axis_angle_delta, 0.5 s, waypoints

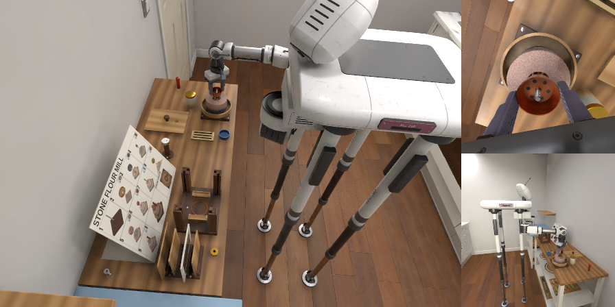R 496 -421 137, -1 0 -100, 78 62 0, 56. Base. Camera 387 745 1073, 1 -63 -77, -100 -8 5

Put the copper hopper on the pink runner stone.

position: 0.0 0.0 -2.5; rotation: -0.53 -0.82 0.21 0.1; gripper: 4.6
base: 0.0 0.0 0.0
